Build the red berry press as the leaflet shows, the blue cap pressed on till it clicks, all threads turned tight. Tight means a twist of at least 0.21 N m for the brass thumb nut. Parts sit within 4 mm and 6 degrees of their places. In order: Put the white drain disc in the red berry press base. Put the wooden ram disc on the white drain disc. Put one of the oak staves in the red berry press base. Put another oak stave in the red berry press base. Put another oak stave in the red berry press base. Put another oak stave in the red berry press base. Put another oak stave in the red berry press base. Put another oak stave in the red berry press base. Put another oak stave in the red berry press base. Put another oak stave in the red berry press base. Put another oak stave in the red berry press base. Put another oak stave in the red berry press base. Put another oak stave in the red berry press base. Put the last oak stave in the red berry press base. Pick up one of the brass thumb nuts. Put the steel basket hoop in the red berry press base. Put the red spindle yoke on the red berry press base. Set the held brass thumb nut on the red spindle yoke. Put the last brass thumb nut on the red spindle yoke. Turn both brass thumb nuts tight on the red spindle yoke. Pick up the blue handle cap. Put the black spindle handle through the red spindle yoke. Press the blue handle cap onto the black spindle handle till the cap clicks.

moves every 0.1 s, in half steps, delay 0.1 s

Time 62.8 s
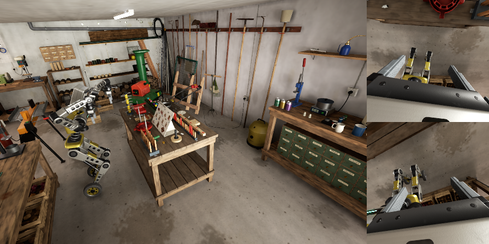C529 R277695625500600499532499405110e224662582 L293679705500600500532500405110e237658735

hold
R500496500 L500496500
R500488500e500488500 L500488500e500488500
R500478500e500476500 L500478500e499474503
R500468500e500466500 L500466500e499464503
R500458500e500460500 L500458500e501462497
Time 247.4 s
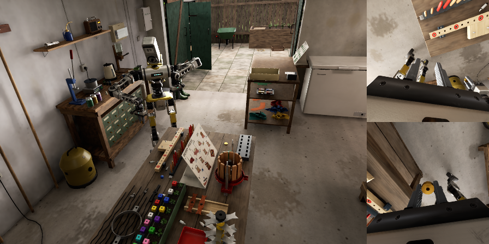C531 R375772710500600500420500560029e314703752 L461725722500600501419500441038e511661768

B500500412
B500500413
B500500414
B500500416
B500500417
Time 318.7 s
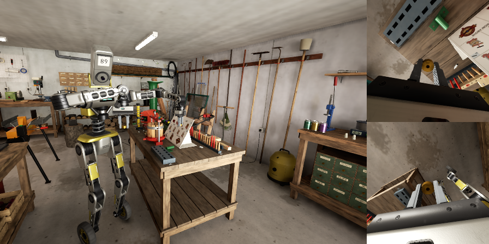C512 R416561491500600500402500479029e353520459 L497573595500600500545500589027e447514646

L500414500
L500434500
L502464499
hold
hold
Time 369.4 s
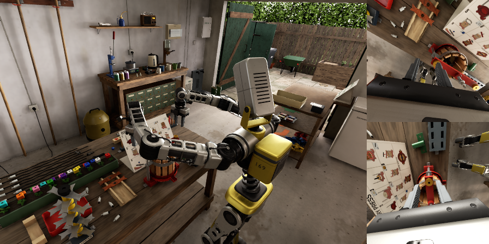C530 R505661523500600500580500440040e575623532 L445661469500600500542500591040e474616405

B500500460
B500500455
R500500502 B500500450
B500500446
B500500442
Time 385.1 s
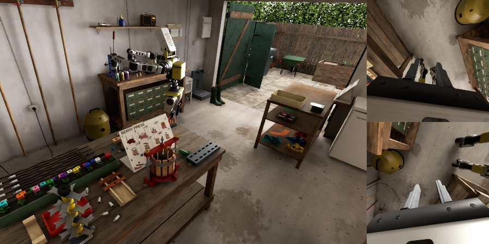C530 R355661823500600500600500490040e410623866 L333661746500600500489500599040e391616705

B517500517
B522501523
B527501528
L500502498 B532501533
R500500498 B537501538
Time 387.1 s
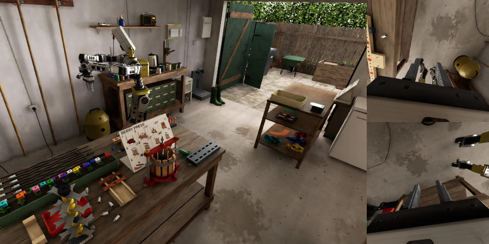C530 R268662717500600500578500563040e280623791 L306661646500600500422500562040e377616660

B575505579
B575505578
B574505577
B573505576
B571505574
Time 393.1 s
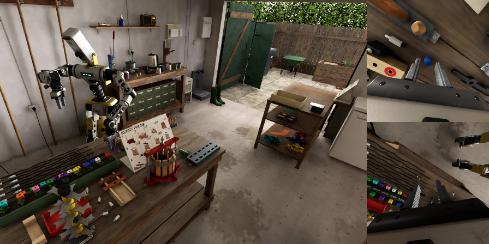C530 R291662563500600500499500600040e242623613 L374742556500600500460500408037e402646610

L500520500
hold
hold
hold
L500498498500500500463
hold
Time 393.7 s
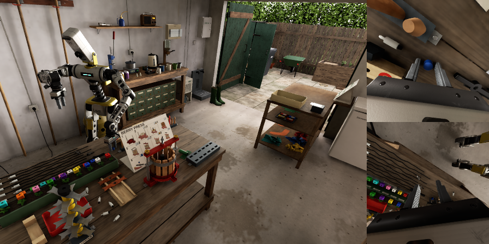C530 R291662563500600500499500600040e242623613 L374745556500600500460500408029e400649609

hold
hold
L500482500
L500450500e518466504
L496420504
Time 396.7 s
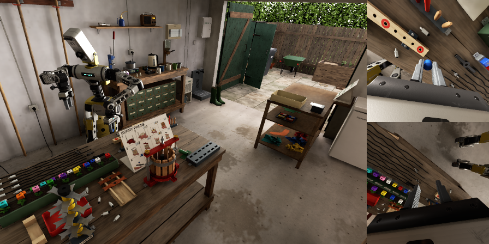C530 R308662562500600500486500599040e255623605 L376712573500600500472500404021e419633630

B500500558
L502500502 B500500563
B500500567
R502500502 B500500571
B500500575
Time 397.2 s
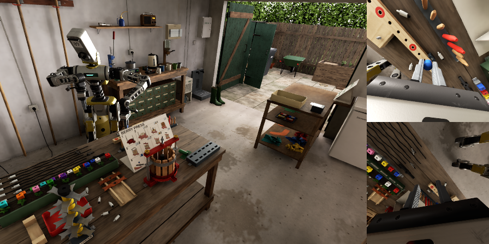C530 R337662567500600500464500593040e276623595 L401712593500600500495500400021e430633659

B500500579
B500500581
B500500583
B500500584
B500500586
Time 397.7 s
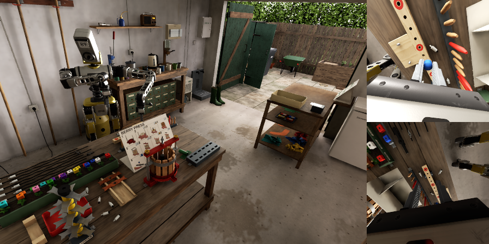C530 R372662582500600500438500578040e306623591 L425712626500600500525500403021e433633698

B500500586
B500500586
B500500585
B500500583
B500500581
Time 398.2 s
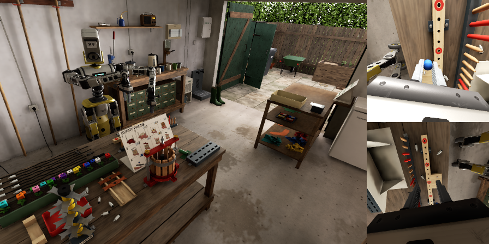C530 R400662606500600500418500557040e331623595 L439712663500600500551500414021e427633730

B500500579
B500500576
B500500572
B500500568
B500500563
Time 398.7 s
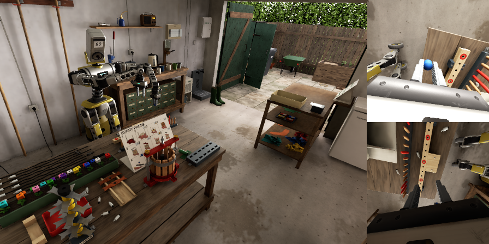C530 R421662640500600500404500529040e361623609 L440712706500600500576500434021e406633769

B500500558
R500500498 B500500553
B500500547
L500500498 B500500541
B500500535
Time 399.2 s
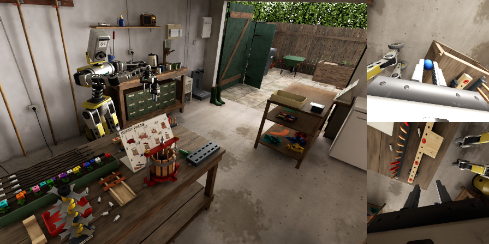C530 R428662662500600500401500511040e373623619 L435712731500600500586500450021e392633784

B500500528
R500500498 B500500521
L502500498 B500500514
B500500507
R500500498
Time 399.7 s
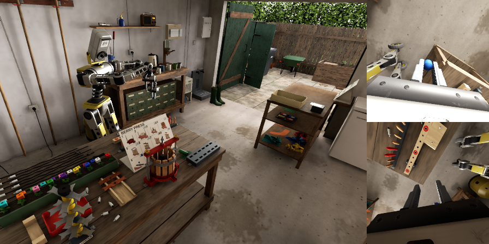C530 R431662674500600500400500501040e380623626 L430712744500600500591500458021e382633792

hold
hold
hold
R485512474500488500495
R471526447500474500500
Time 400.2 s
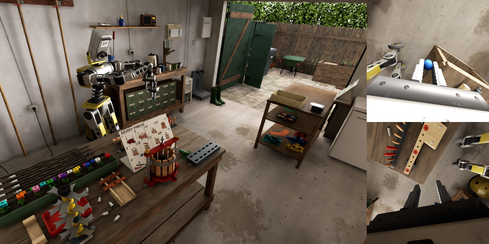C530 R430662674500600500400500500038e380624623 L430712744500600500591500459021e382633792

R462536423500464500500
R456538417500460500500
R454540413500458502500
R454542413500458502500e458528409
R454542411500458500500e452522413
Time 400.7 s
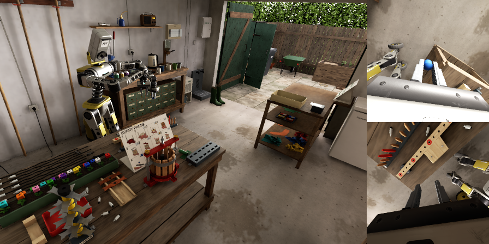C530 R419672653500600500406500466035e372633598 L430712744500600500591500459021e382633792

R452542413500458500500e444520415
R452542413500458502500
R454540413500458502500
R454540411498458500500
R454542411498456500500
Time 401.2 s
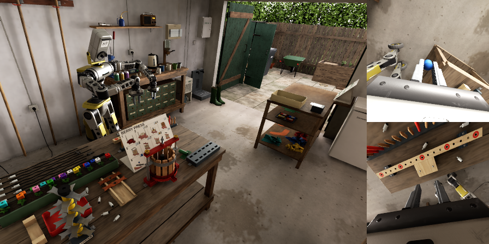C530 R406683629500600500426500433035e355639577 L430712744500600500591500459021e382633792

R454542411500456502500
R454542413500458502500
R454542413500458500500
R454542413500458500500
R454540411500458500500e419488468
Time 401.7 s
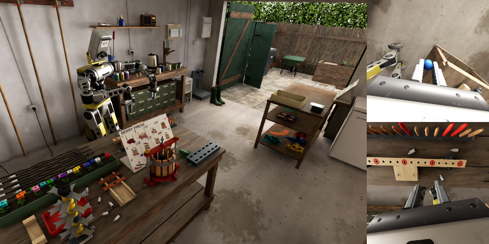C530 R395693608500600500455500411035e337641566 L430712743500600500591500459021e382633792

R454540413498456500500
R454542413498456500500
R454544413500458500500
R454542411500458500500
R454540411500456500500
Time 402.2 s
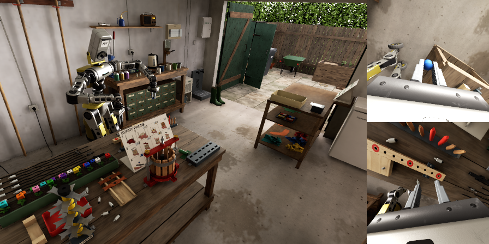C530 R382704585500600500492500400035e316638559 L430712744500600500591500459021e382633792

R454540413500456500500
R454542413498458500500
R454542411498458500500
R454542411500456500500
R454542413500456500500
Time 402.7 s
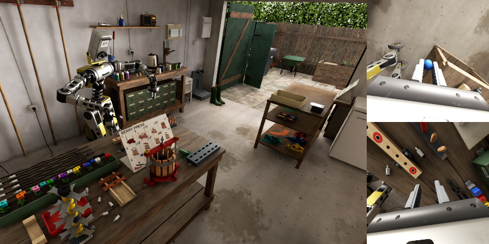C530 R369716559500600500535500406035e301635558 L430712744500600500591500459021e382633792

R454542413498456500500
R454542413498458498500
R456540417500460498500
R464540435500468500500
R477538457498476500500
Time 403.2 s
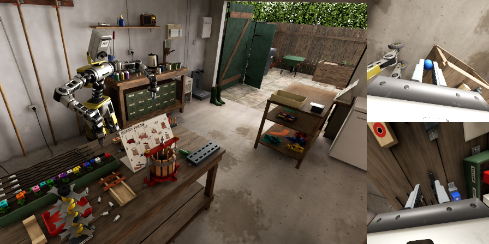C530 R356727536500600500567500426035e300635558 L430712743500600500591500459021e382633792

R492524480
hold
R500500500500500500500
hold
hold
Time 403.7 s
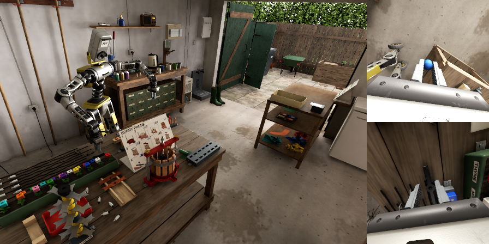C530 R354732532500600500572500431035e301637558 L430712744500600500591500459021e382633792

R506520504
R508540506
R506548504
R502546500500502500500
R500540500e526516501
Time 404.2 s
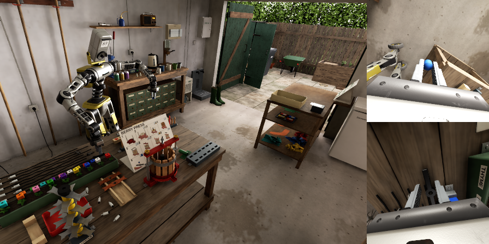C530 R355738533500600500572500431035e304640559 L430712743500600500591500459021e382633792

R500534500e518512504
R502518500
hold
hold
hold
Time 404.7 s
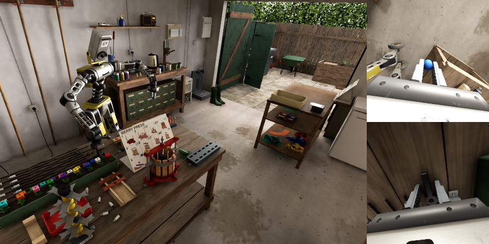C530 R355745533500600500572500430035e308643559 L430712743500600500591500459021e382633792

hold
R500500500500500500465
hold
hold
hold
R500494500 L500496496
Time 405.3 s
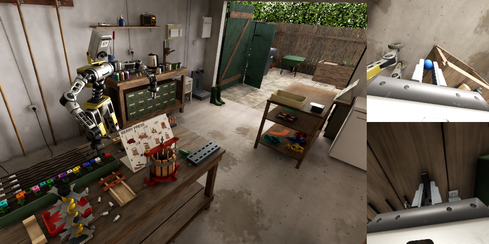C530 R355745533500600500572500430015e308643559 L430712743500600500591500459021e382633792

R500468498 L496480482
R502438500 L493460462
R504418514 L489442446
R511414532 L487432438
R519432560 L486428434
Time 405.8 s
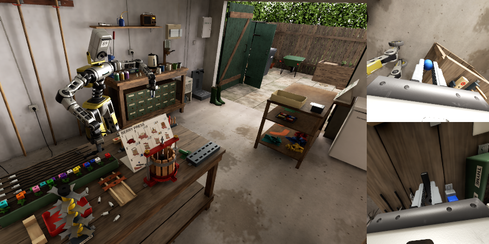C530 R357729536500600500572499430015e300635558 L428701733500600500591500458021e385629789

R528456583 L486430434
R532470597 L488430434
R532472597 L486430434
R532468597 L486428434
R532462595 L486428434e521460455
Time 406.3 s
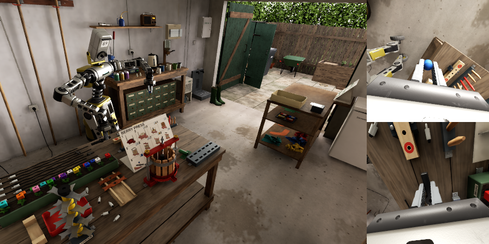C530 R364720557500600500572500430015e299634558 L425683717500600500591500458021e390624782

R532456591 L486430436
R530448587 L489434438
R528440583 L491444446
R526434579 L491456458
R524430573e542498501 L495476478
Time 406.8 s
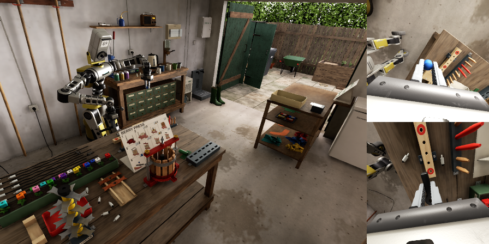C530 R373705583501600500572499430015e307636558 L421665700500600500591500459021e396614768

R524424569 L498492494
R524420567
R522422567500498502500
R522422565
R524420565
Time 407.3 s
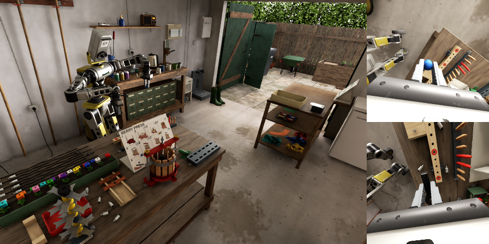C530 R379684601500600500572500431015e321635560 L421664699500600500591500459021e396613767

R522420565
R522422563
R517434554
R515450542e548476519
R509472524
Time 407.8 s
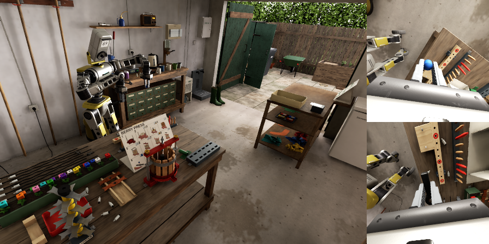C530 R384665616500600500572500431015e338630565 L421664700500600500591500459021e396613767

hold
hold
hold
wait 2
B500500503
B500500509
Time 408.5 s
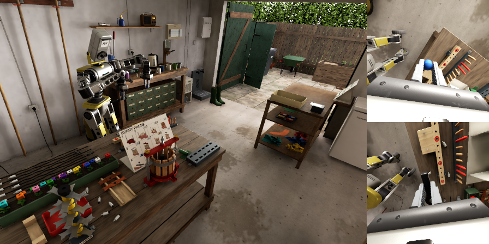C530 R385664617500600500572500431015e339629566 L421664700500600500591500459021e396613767

B500500517
B500500524
R500500502 B500500531
L500500502 B500500537
B500500543
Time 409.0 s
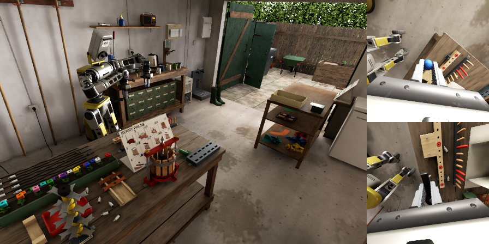C530 R390664624500600500578500437015e351629570 L420664709500600500594500466021e388613776

B500500549
B500500555
R500500502 B500500560
B500500565
B500500570
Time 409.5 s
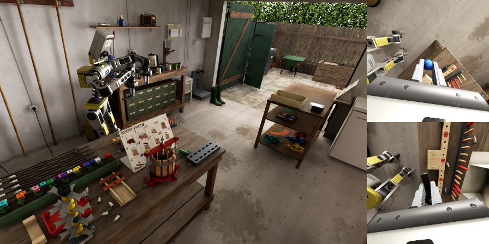C530 R400664641500600500587500452015e370629579 L415664729500600500599500483021e373613788

B500500574
L500500502 B500500576
B500500579
B500500582
R500498502 L498500500 B500500584
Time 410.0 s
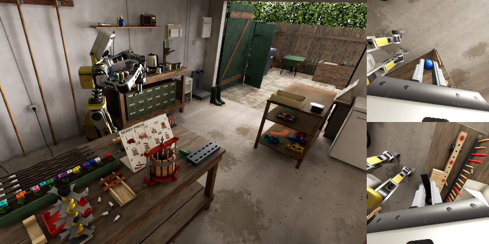C530 R410664669500600500597500477015e398629601 L399664758500600500599500511021e343613803

B500500585
B500500585
B500500585
B500500585
B500500584
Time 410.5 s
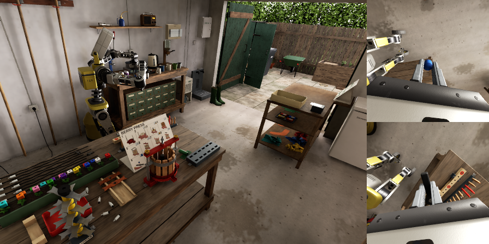C530 R411664703500600500600500509015e421629635 L373664784500600500591500541021e305613809

B500500582
B500500580
B500500577
B500500574
B500500570
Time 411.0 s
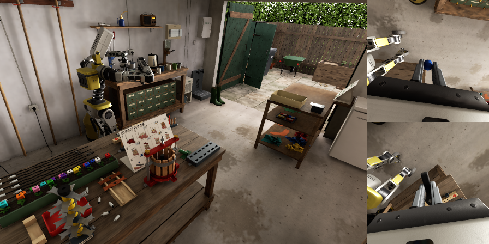C530 R401664737500600500591500541015e432629679 L338664802500600500572500569021e263613802

B500500566
R502500498 L502500500 B500500561
B500500555
B500500550
B500500544
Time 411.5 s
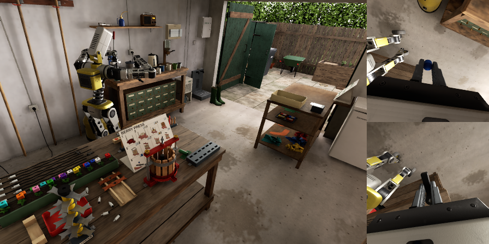C530 R389664756500600500581500559015e432629703 L314664806500600500556500583021e243613793

B500500538
B500500531
B500500525
L502500500 B500500518
R502500498 B500500511
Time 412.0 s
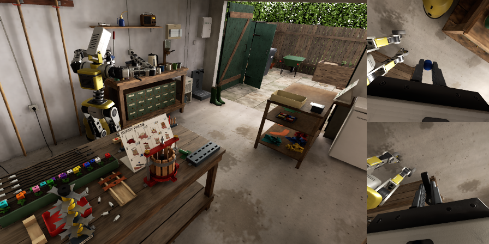C530 R379664768500600500571500570015e429629721 L297664806500600500544500590021e229613782

L502500500
hold
hold
hold
hold
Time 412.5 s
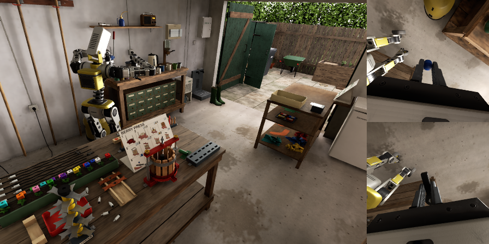C530 R378664768500600500570500571015e429629722 L296664806500600500543500590021e229613782

B501500499
B504500495
B509500491
B514500486
B519500481
B523499476
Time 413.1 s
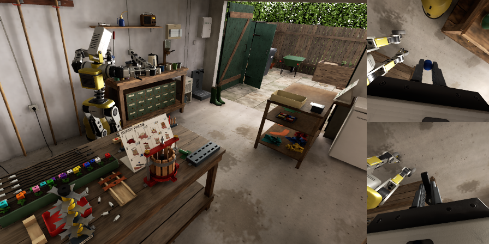C530 R381664770500600500573500569015e430629722 L301664811500600500546500589021e232613787

B527499471
R502500500 B531499467
L502500500 B536499463
B540499458
B544498454
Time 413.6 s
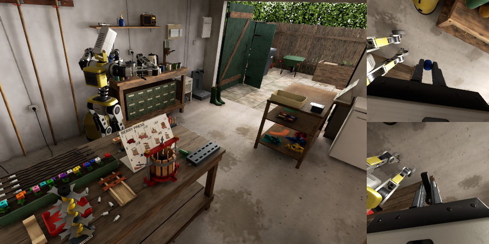C530 R397664777500600500581500558015e439629722 L323664828500600500558500582021e252613816

B547498450
L502500500 B551497447
B554497443
B557497440
B560497437
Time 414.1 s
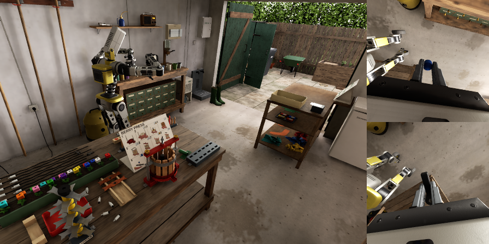C530 R421664783500600500592500540015e452629721 L359664848500600500573500568021e287613850

R500500498 B563496434
B565496431
B567495429
L502500500 B570495427
B572495425
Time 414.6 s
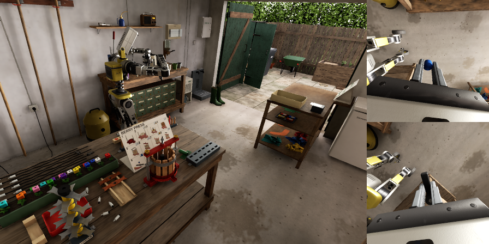C530 R453664783500600500599500516015e467629715 L410664862500600500588500547021e341613882

B573495423
B574495422
B575495421
L500500498 B575494421
B576494420
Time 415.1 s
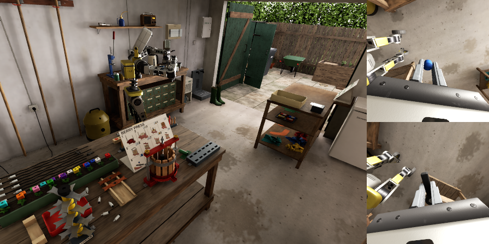C530 R488664773500600500599500486015e481629705 L470664861500600500598500520021e410613901

B576494420
B576495420
B576495420
R500500498 B575495421
B574494422
